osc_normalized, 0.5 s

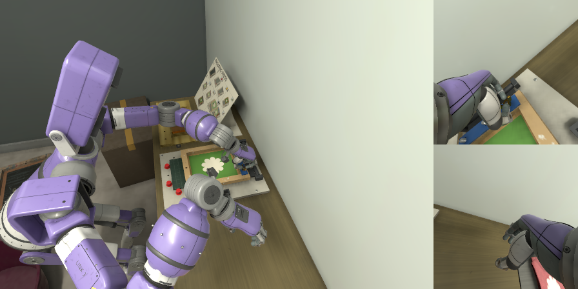R 551 -327 192, 0 0 -100, 91 -41 0, 46, tips 15 17 125, 21 77 126, 4 77 126, -13 77 122. L 667 -10 59, -2 6 -100, -100 9 2, 4, tips 17 -32 107, 19 -58 107, 7 -44 66, -10 -42 59. Base. Camera 412 -585 822, 16 69 -71, 97 -23 0

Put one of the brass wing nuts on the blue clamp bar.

[0.000, 0.000, 0.000, 0.000, 0.000, 0.000, 0.05, 0.000, 0.000, 0.000, 0.000, 0.000, 0.000, 0.000, 0.000, 0.000, 0.000, 0.000, 0.000, 0.000, 0.000, -0.004, 0.000, 0.000, 0.000, 0.86, 0.003, 0.021, 0.005, 0.000, -0.030, 0.008, 0.000, 0.000, 0.000, 0.000, 0.006, 0.007, 0.000, 0.000, 0.000]
